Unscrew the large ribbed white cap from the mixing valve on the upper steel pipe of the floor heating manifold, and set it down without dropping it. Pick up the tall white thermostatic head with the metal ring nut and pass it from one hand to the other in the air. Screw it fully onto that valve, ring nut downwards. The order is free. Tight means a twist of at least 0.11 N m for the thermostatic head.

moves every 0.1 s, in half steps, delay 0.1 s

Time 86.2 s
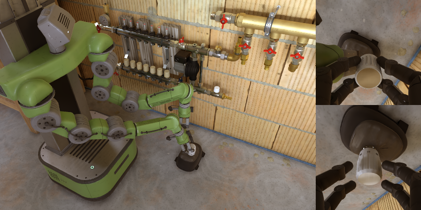C543 R533812495540592505502494600047t518467646i518531646m482531646r482469646e438732464 L526784515500600500512500599023t519520645i518481645m482487644r482513645e452742524

Rt500498500 Li503527487m503514494r503487495
Li503527487m503514494r503487495
Li503528487m503514494r503487495
Rt500505500i500496500m500496500r500504500 Li503528487m503514494r503487495
Rt500510500i500490500m500490500r500510500 Li503528487m503514494r503487495
Rt500512500i500488500m500488500r500512500 Li503528486m503514494r503487495
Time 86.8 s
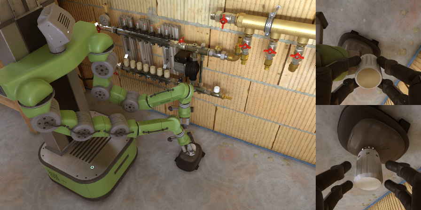C543 R534814495540591506502493600052t518467647i518534646m482534646r482466646e441729465 L526784515500600500512500599023t519520645i518481645m482487644r482513645e452742523

Rt500512500i500488500m500488500r500512500 Li503528486m503514494r504487495
Rt500506500i500495500m500495500r500505500 Li503528487m503514494r504487495
Rt500500499i500495500m500501500r500499500 Li503528487m503514494r504487495
Rt500509497i500488496m500486496r500513496 Li503528486m503514494r504487495
Rt500520492i500473489m500470488r500529489 Li503528486m504514494r504487495
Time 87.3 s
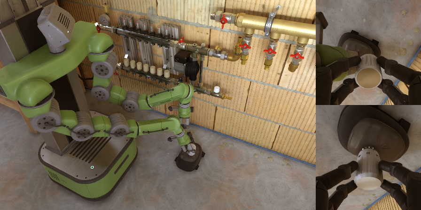C543 R534814495540591506502493600031t518476647i518524647m482527647r482473647e441729465 L526784515500600500512500599023t519520645i518481645m482487644r482513645e452742523

Rt500525490i500469486m500465485r500535485 Li503528486m504514494r504487495
Rt500521492i500473489m500470488r500530488 Li503528486m504514494r504487495
Rt499519492i500473488 Li503528486m504514494r504487495
Li503528486m504514494r504487495
Li503528486m504514494r504487495
Li503528486m504514494r504487495
Li503528486m504514494r504487495
R500488498 Li503528486m504514494r504487495
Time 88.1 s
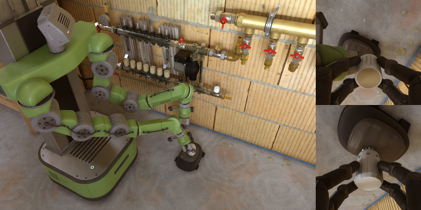C543 R534814495540591506502493600027t519480646i518522646m482525646r482476646e441729465 L526784515500600500512500599023t519520645i518481645m482487644r482513645e452742523

R500462498 Li503528486m504514494r504487495
R498432494500498498500 L502500496i503528486m504514494r504487495
R487414477500492498500t499521491i500469486m500466486r500533486 L507504486i503527486m504514494r504487495
R474412457500484498500t499524489i500465483m500463483r500536483 L513516473t499478490i503530484m504517492r504483492
R463422438498476498500t499527487i500462480m500460480r500539480 L512534467t500477490i500532484m500525486r500474484
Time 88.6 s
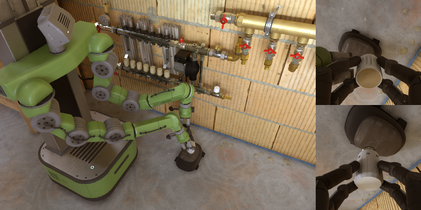C543 R532801491540591508497492600026t519480646i518522646m482525646r482476646e436733461 L527784513500600499512501599023t519520645i518481645m482487644r482513645e453742523

R450446418496472500500i500463480 L512540469t500475489i500535482m500527484r500470482
R447454413496470498500t499525488i500463481m500461481 L511542471r500471483
R447456411496470498500r500538481 L511542473i500536481m500527484r500472483
R449458410496470498500 L511544473i500535481
R449458410498468500500 L509546476
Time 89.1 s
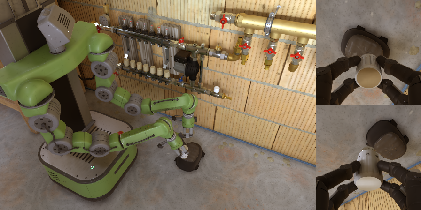C543 R519787470539591516471495596025t519481645i518522646m482525646r482476646e420740448 L530796506500600500512500599022t520519645i518481645m482488644r482512644e456746521

R447456411498468500500 L509546480
R447456411498468498500 L507548482
R447456411498468498500 L505550484
R449456410498470500500 L503550488
R449456410496470500500 L502550494
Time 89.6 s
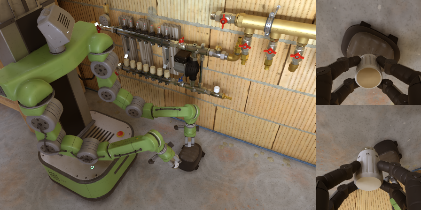C543 R505775446534590526445497583025t519481645i518522646m482524646r482476646e410740438 L533809500500600500512500599022t520519645i518481645m482488644r482512644e458749519

R447458411496468498500 L500552498
R447458411498468498500 L500550500
R452460416498470500500 L500544500
R458466428498474500500 L500532500
R469474447498482500500 L500522500
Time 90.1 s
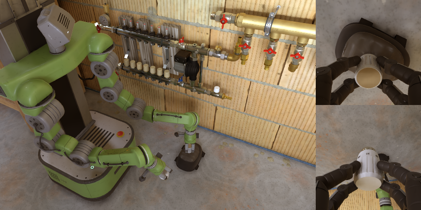C543 R492765424528590533424500565025t519481645i518522646m482524646r482476646e406734430 L533822500500600500512500599022t520519645i518481645m482488644r482512644e459752519

R484484471498490500500 L500516500t498480491i501530485m501521488r501478488
R495494490e498476498 L500510500t498484494i501525489m501517492r501483492e500504500
L498508500i501526489m501517492r501483492e500510500
L500504498i501526489m501517492r501483492e500508500
Le502504500
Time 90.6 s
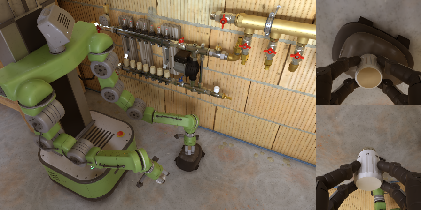C543 R489763419526591534420500560025t519481645i518522646m482524646r482476646e406729428 L533826500500600500512500599023t519520645i518481645m482488644r482513644e459753518

Lt499482493i501526489m501516492r501482492
Li501526489m501516492r501483492
Li501526489m501516492r501483492
Li501526488m501516492r501483492
hold
R500498500 L502500502
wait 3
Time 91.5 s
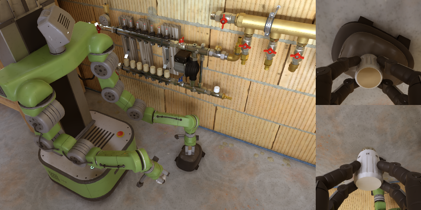C543 R489763419526591533420500560025t519481645i518522646m482524646r482476646e406729428 L533827500500600500512500599023t519520645i518480645m482488644r482513644e459753518

Lt499489496i501516494m501510496r501489496
Rt499523489 Lt500498499i500503499m500502499r500498499
Lt500501500i500499500m500499500r500501500
Lt500502500i500499500m500499500r500501500
Lt500502500i500499500m500498500r500502500
Lt500502500i500498500m500498500r500502500
Rt499523489i501463479m501461480r501539480 Lt499508500i500493500m500487501r500513501
Lt499510501i500490501m500482502r500517502
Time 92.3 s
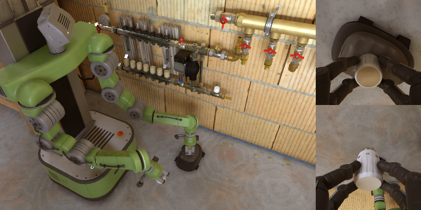C543 R489763419526591533420500560024t520481645i518522646m482524646r482476646e406729428 L533827500500600500512500599030t519523646i518477646m482485644r482515645e459753518

Lt499507501i500492501m500486502r500514502
Lt500501501i500497501r500506501
Lt500499500
hold
L500486500
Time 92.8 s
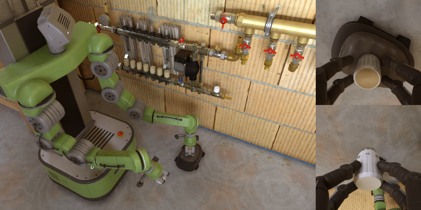C543 R489763419526591533420500560024t520482645i518521646m482524646r482476646e406729428 L533827500500600500512500599046t519531647i518469647m482469646r482531647e459753518

L500460500
L496436492
L489420475
L482420453
L474434429
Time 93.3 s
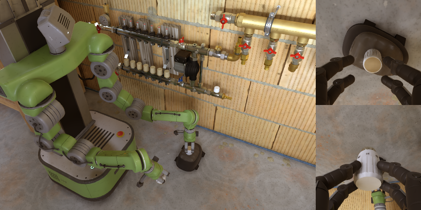C543 R489763419526591533420500560024t520482645i518521646m482524646r482476646e406729428 L532813496501600500512500599045t519531646i518469647m482469646r482531647e457752518

Rt498523490i501462479m501460480r501539480 L468450414
L465456408
L465456406
L465456406
Ri501463479m501461480r501539480 L465460412
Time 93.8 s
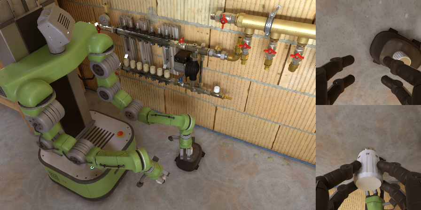C543 R489763419526591533420500560024t520482645i518521646m482524646r482476646e406729428 L523800473501600501511499599045t519531646i518469647m482469646r482531647e456747511

Ri501463480m501461480r501539481 L472466425
Rt498522490i501463480m501461480r501538481 L479474447
Ri501463480m501461481r501538481 L489486475
Ri501463480m501461481r501538481
Ri501463480m501461481r501538481 L500500500
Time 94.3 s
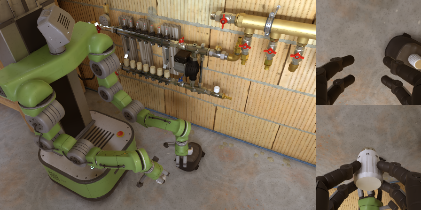C543 R489763419526591534420500560024t519482645i518521646m482524646r482476646e406729428 L518793459500600500512500599045t519531646i518469647m482469646r482531647e457742504

Ri501463480m501461481r501538481
Ri501463480m501461481r501538481 L500498500
R500492500i501463480m501461481r501538481e500488500 L500490502e502494500
R500480500i501463480m501461481r501538481e500478500 L500482502e500484500
R500470500i501463480m501461481r501538481e500472500 L500472500e500472500
R498464500i501463480m501461481r501538481e500466500 L500464500e500464500
